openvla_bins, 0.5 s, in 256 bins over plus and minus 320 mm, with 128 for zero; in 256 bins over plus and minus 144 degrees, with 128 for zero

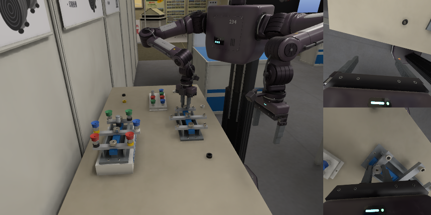R 134 -9 1245, 1 90 43, 75 28 -59, 26. L 366 82 776, 2 90 44, -20 -42 88, 110. Base. Camera 609, -2 -90 -44

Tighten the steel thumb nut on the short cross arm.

128 128 128 128 128 128 96 128 128 128 128 128 128 255 128 128 128
